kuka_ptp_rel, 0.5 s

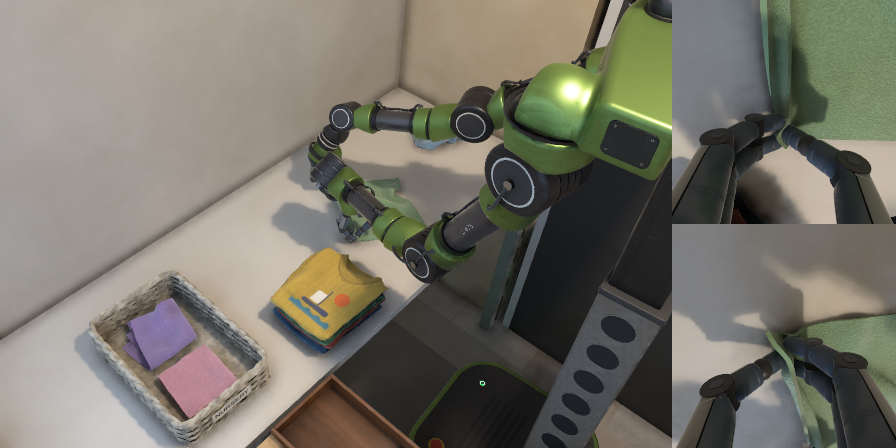R joints -13 44 33 24 -51 135, 709 -43 845, -8 -8 -99, -67 -74 11, 0, tips 0 -5 142, 12 7 145, -12 7 144. L joints -13 20 72 36 -109 70, 536 57 843, 1 1 -100, -64 -77 -2, 0, tips 0 6 142, 12 -8 145, -12 -7 144. Torso joints 687. Base. Camera -140 978 2050, 44 -54 -72, -77 -64 1

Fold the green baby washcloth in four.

R: PTP_REL {A1 -0.16, A2 0.35, A3 -0.33, A4 0.67, A5 0.59, A6 -0.35}
R: GRIP(23.1)
R: SET_thumb({thumb_x 0.0, thumb_y -27.2, thumb_z 9.2})
R: SET_index({index_x 0.0, index_y 22.0, index_z 7.0})
R: SET_middle({middle_x 0.0, middle_y 20.7, middle_z 6.6})
L: PTP_REL {A1 0.48, A2 0.43, A3 -0.36, A4 -0.10, A5 -0.34, A6 -0.36}
L: GRIP(22.6)
L: SET_thumb({thumb_x 0.0, thumb_y 26.6, thumb_z 11.0})
L: SET_index({index_x 0.0, index_y -21.3, index_z 7.6})
L: SET_middle({middle_x 0.0, middle_y -21.9, middle_z 7.7})
